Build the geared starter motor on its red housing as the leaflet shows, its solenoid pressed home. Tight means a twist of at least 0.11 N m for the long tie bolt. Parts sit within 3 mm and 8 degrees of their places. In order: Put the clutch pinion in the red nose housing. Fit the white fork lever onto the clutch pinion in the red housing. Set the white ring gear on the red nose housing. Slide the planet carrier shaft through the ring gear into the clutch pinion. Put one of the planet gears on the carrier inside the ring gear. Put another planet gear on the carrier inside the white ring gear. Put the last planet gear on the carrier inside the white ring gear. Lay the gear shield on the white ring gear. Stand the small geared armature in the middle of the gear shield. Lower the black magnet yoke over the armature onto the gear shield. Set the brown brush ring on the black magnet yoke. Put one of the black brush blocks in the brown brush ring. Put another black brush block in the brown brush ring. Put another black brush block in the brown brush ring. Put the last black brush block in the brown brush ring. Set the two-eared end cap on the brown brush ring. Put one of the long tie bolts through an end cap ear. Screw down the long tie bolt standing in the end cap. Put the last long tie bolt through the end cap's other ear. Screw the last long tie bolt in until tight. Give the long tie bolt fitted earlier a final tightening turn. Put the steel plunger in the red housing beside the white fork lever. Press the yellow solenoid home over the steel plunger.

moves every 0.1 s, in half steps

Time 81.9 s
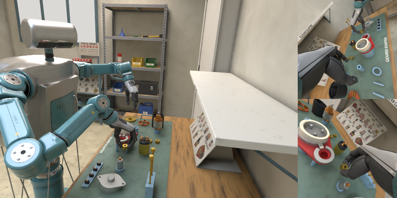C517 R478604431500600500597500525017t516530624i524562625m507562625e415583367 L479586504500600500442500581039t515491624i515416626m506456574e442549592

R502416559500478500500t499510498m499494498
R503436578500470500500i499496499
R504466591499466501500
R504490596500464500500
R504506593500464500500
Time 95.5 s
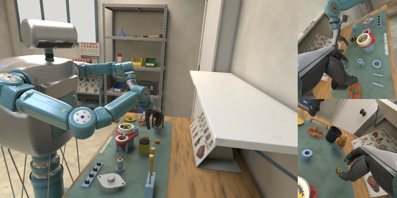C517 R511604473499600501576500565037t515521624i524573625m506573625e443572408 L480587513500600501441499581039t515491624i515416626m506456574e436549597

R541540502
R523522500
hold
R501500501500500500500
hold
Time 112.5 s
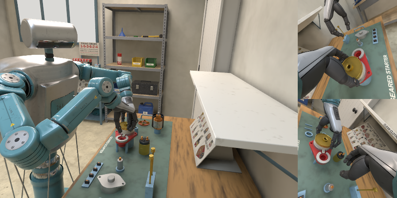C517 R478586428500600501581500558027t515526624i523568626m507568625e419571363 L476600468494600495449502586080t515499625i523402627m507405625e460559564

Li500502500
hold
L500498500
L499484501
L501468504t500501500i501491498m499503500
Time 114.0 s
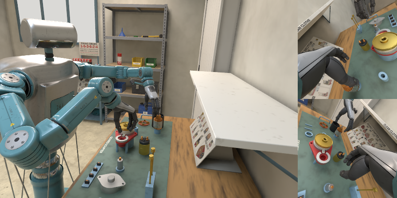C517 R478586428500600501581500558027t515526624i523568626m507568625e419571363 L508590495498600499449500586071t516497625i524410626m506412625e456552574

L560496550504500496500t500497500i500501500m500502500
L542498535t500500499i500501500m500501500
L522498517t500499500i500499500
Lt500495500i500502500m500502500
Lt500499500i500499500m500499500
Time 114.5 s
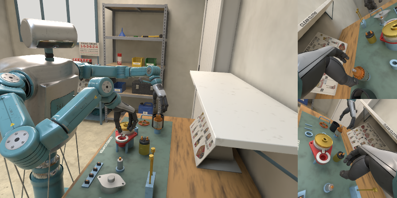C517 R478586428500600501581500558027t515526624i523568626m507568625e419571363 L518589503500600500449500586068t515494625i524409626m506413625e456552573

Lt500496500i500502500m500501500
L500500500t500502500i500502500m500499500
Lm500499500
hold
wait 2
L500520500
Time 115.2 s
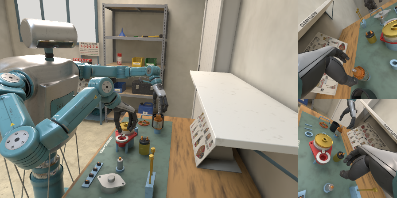C517 R478586428500600501581500558027t515526624i523568626m507568625e419571363 L518589503500600500449500586067t515494625i523412626m506412625e456552573

L500542500
L501560501
L501564501
L500564500e494522503
L500558500499500499500e496518501
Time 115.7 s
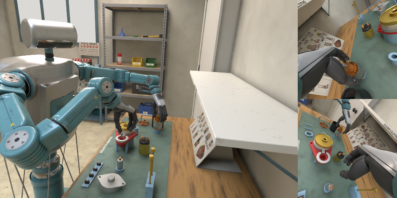C517 R478586428500600501581500558027t515526624i523568626m507568625e419571363 L518605503500600500449500586067t515494625i523412626m506412625e455558573

L500544500
L500530500
L500516500
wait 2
Lt500498500i500502500m500503500
Lt500496500i500504500m500505500
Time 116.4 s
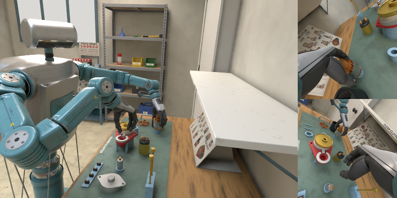C517 R478586428500600501581500558027t515526624i523568626m507568625e419571363 L518610503500600500449500586066t515494625i523412626m506413625e455561573

Lt500496500m500505500
Lt500496500i500504500m500505500
Lt500496500i500504500m500505500
Lt500496500i500504500m500505500
Lt500496500i500505500m500505500
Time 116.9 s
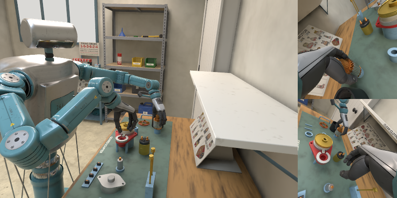C517 R478586428500600501581500558027t515526624i523568626m507568625e419571363 L518610503500600500449500586053t515488625i523419626m506421625e455561573

Lt500496500i500505500m500505500
Lt500496500i500505500m500505500
Lt500501500i500505500m500499500
Lt500493499i500504499m500503499
Lt501477496i499510498m500511497
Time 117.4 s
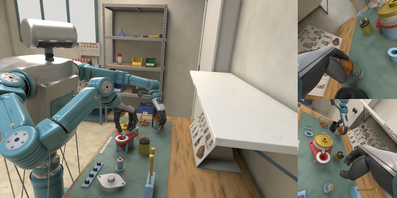C517 R478586428500600501581500558027t515526624i523568626m507568625e419571363 L518610503500600500449500586047t515486625i524423626m506424625e455561573

Lt503464490i498517496m500517494
Lt504462488i498519496m500518494
Lt504461487i498521495m499520493
Li498522495
hold
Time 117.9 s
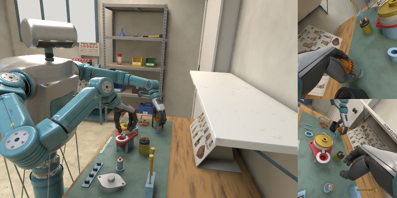C517 R478586428500600501581500558027t515526624i523568626m507568625e419571363 L518610503500600500449500586043t515482624i524423625m505426625e455561573

hold
L500484500
L500468500
R499500501 L501448499
L497438497
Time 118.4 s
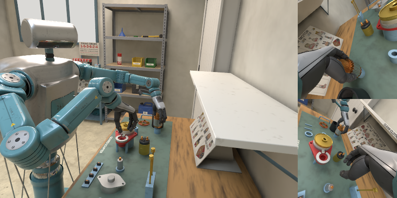C517 R478587429500600501581500558027t515526624i523568626m507568625e419571363 L518606503500600500449500586043t516482624i524424625m505426625e455559574

L492436491
L482442484
L462446467
L441452451
L432452441e506476497
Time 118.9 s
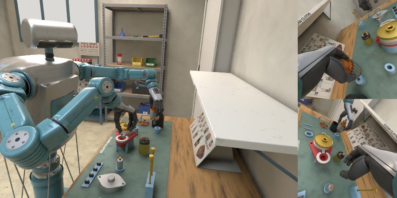C517 R478587429500600501581500558027t515526624i523568626m507568625e419571363 L511593497500600500449500586043t516483624i524424625m505426625e456554574

L427452440e509474492
L427452440e512476483
L427452440e513476479
L429452438e516476471
L429456438e517474466
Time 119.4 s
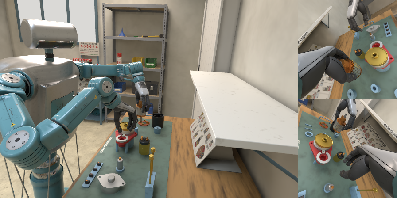C517 R478587429500600501581500558027t515526624i523568626m507568625e419571363 L492582481501600500449500586043t516483624i524424625m505426625e459548570

L427466440e517478463
L430480442e518484458
L443492453e515492463
L459500467e510496473
L480502483t502462487m501519494e506498486
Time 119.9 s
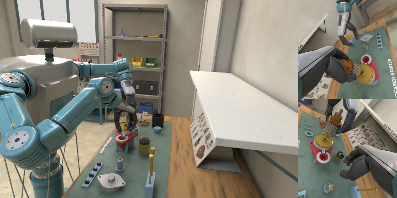C517 R478587429500600501581500558027t515526624i523568626m507568625e419571363 L476579468500600500449500586043t516483624i524424625m505426625e463545560

L494496494e501498496
Le500498500
hold
hold
hold
hold
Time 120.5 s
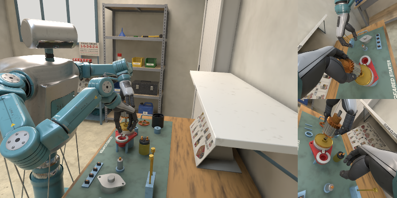C517 R478587429500600501581500558027t515526624i523568626m507568625e419571363 L476579467500600500449500586043t515483624i524424625m507426626e463545560

L499502501501500499500
L500508503
L500512503503500500500
L500510500
L499504499
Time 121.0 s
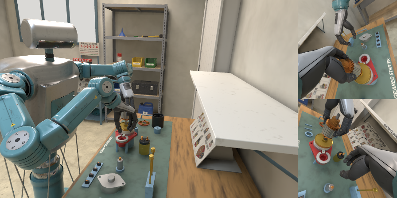C517 R478587429500600501581500558027t515526624i523568626m507568625e419571363 L476582467501600501449499586043t515483624i524424625m507426626e463546560

hold
hold
hold
hold
L500506500
L500518500
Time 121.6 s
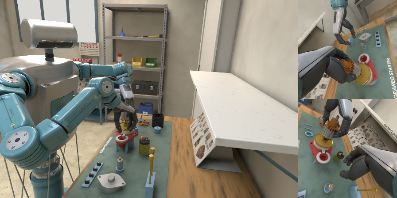C517 R478587429500600501581500558027t515526624i523568626m507568625e419571363 L476584467501600502449499586043t515483624i524424625m507426626e463547560

L500526500
L500522500
L500512500
hold
hold
L497502500t503470492i498516497m499515495
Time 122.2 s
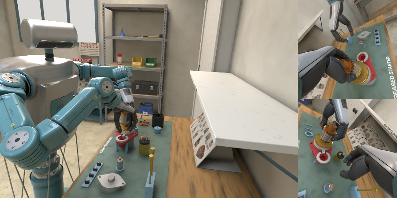C517 R478587429500600501581500558027t515526624i523568626m507568625e419571363 L476588467501600501449499586043t515483624i524424625m507426626e463550560

Lt501490499i499506500m500505499
L500502500t500501500i500499500m500499500
Lt500501500i500499500
Lt500501500i500498500m500498500
L499502501t500501500i500498500m500498500
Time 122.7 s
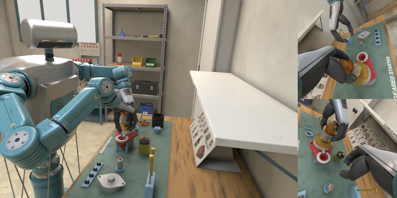C517 R478587429500600501581500558027t515526624i523568626m507568625e419571363 L476589467501600501449499586048t515486625i524422626m507424626e463550560

Lt500505500i500494500m500494500
Lt500508500i500492500m500492500
Lt500505500i499495500m500494500
Lt500501500i499499500
Li500502500
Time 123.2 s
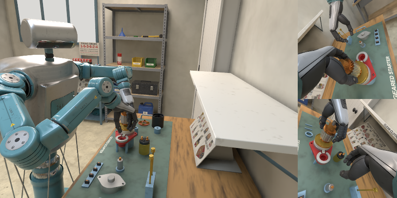C517 R478587429500600501581500558027t515526624i523568626m507568625e419571363 L476589467501600501449499586061t515491625i524415626m507416626e463550560

hold
hold
hold
hold
R511482497 L500482500
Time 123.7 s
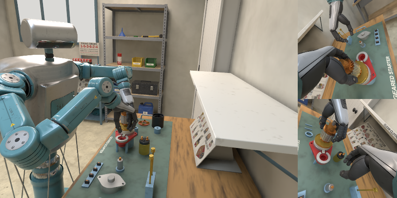C517 R478586429500600501581500558027t515526624i523568626m507568625e419571363 L476589467501600501449499586060t515491625i524416626m507416626e463550560

R524460496 L500462500
R538436493 L500446500
R545424495 L500442500e501462496
R543430495 L500440500
R530448496497500500500 L501442501t500503500i500496500m500496500
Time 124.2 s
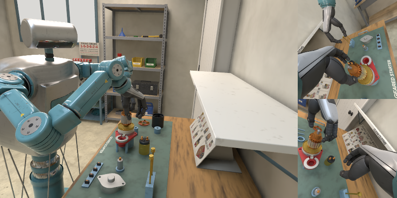C517 R488570427500600501581500558027t515526624i523568626m507568625e427562368 L476574467501600501449499586060t515491625i524416626m507416626e463542559

R514472497 L508454511t500509500i500490500m500491500
L521472527t500514500i500486500m500486500
L539504551i500489500
R500500500 L553532571
L558546580
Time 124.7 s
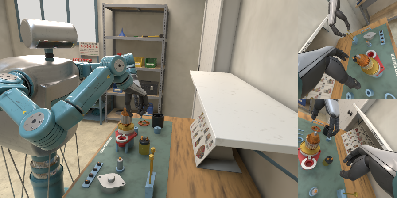C517 R489568427500600500581501558028t515526624i523568626m507568625e429560369 L485574479501600501449499586089t515505625i524401626m507401626e460543567

L561546580t500501500
L561548580e468524556
L560548581e470520546
L561548583499500501500e471520539
L562546581
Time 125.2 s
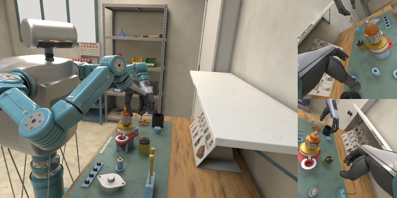C517 R489568427500600500581500558028t515526624i523568626m507568625e429560369 L501586501500600500449500586090t515506625i524401626m507401626e452550580

L561548580
L560546581
L560546581
L558544577
L546536561
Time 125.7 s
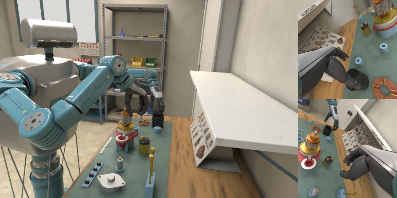C517 R489568427500600499581500558028t515526624i523568626m507568625e429560369 L516598521499600500449500586090t515506625i524401626m507401626e448555584

L533526543
L517512523
hold
L500500500
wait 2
L500500500
L500502500
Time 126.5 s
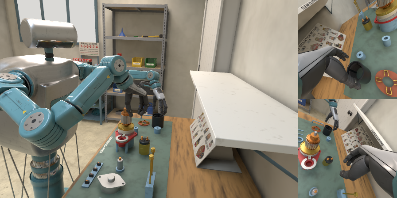C517 R489568427500600499581500558027t515526624i523568626m507568625e429560369 L519600526500600500449500586090t515506625i524401626m507401626e448556584

L500516500
L503532500
L503542500497500500500
L503544500
L500536500e500508500
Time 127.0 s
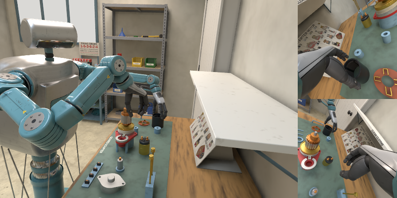C517 R489568427500600499581500558027t515526624i523568626m507568625e429560369 L520608526500600499449501586090t515506625i524401626m507401626e448560583

L500524500
L500512500
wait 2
Lt500499500i499501500m500502500
Lt500496500i499503500m500504500
hold
Lt500497499i500503499m500504499
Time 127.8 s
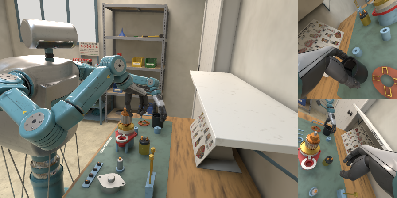C517 R489568427500600500581500558027t515526624i523568626m507568625e429560369 L520612526500600499449501586082t515502625i523405626m507405626e448560583

Lt500497499i500502499m500504499
Lt500496500i500503500m500505500
Lt500494500i500505500m500505500
Lt500494500i500506500m500505500
Lt500499500m500505500
Lt500499500i501500500m500501500
Lt500484500i500506500m500507499
Lt501468497i499514500m500514498
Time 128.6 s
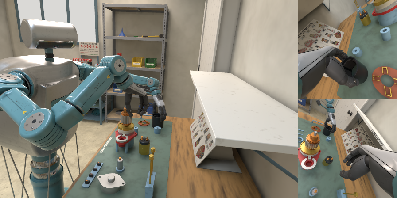C517 R489568427500600499581500558027t515526624i523568626m507568625e429560369 L520612526500600499449501586070t515496624i524411625m507411625e448560583

Lt503457493i498520499m499520497
hold
Lt503458492i498521498m500521496
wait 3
L500482500
L497464494
L486440477
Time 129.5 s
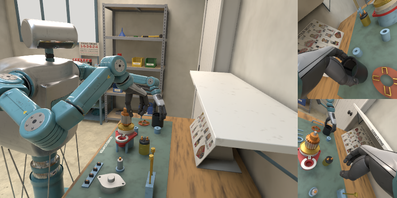C517 R489568427500600499581501558027t515526624i523568626m507568625e429560369 L519609525499600499449500586068t515495625i524412625m506412625e448559584

L471422461
L461414449
L458412443
L456414440
L454414441e513466487
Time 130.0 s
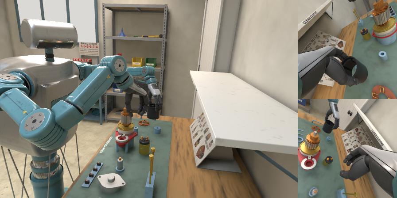C517 R489568427500600499581501558027t515526624i523568626m507568625e429560369 L510589513500600500449500586068t515495625i524412625m506412625e449552584

L454416441e514462486
L456414443e517460480
L457416441e519462476
L457414441e520460469
L454416441e520458466
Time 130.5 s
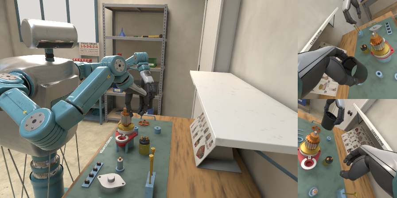C517 R489568427500600499581501558027t515526624i523568626m507568625e429560369 L498568497500600499449500586068t516495625i524412625m506412625e454543578

R500500500 L454416441e520454461
L453422437e520452455
L450430434
L443458427
L442490423
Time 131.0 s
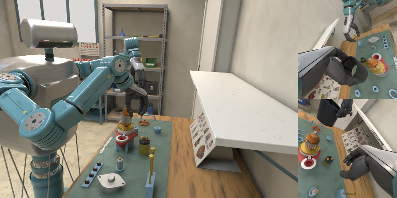C517 R489568427500600499581501558027t515526624i523568626m507568625e429560370 L485551480500600499449501586068t515495625i524412625m506412625e459532566

L449534433
L460562447
L472566466
L482548479
L490522490
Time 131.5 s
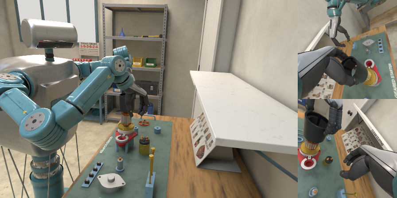C517 R489568427500600499581501558027t515526624i523568626m507568625e429560370 L476564468500600499449500586068t516495625i524412625m506412625e462536559

L497504497
L500496500
hold
hold
hold
hold
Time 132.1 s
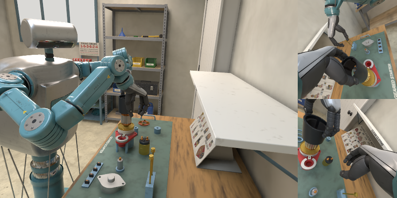C517 R489568427500600500581500558027t515526624i523568626m507568625e429560370 L475565467500600499449501586068t516495625i524412625m506412625e463536559

L500504500e499496501
L500514500e499500504
L499516501501500501500
L499514501
L500510500
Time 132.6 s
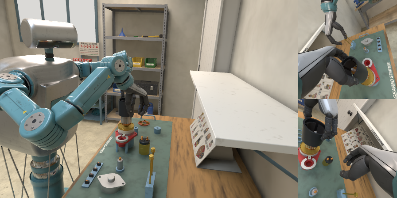C517 R489568427500600500581501558027t515526624i523568626m507568625e429560370 L476570467499600500449500586068t516495625i524412625m506412625e462537559

L499508499
hold
L499498501
hold
hold
